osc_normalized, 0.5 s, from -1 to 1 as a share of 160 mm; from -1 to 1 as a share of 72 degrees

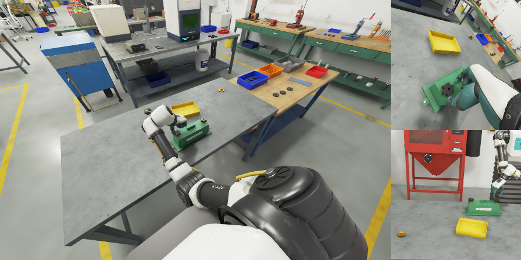R 539 -266 146, 0 0 -100, 50 -87 0, 26, tips 15 19 124, 15 75 125, 6 44 74, -10 40 66, -21 39 59. Base. Head -36 47. Camera 57 -49 709, 55 -39 -74, -58 -81 0

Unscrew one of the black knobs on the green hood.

[0.026, -0.001, -0.147, 0.000, 0.000, 0.000, 0.47, 0.000, 0.000, 0.000, 0.000, 0.000, 0.000, 0.000, 0.000, 0.000, 0.000, 0.000, 0.000, 0.000, 0.000, 0.000, 0.000, 0.000, 0.000, 0.000, 0.000]
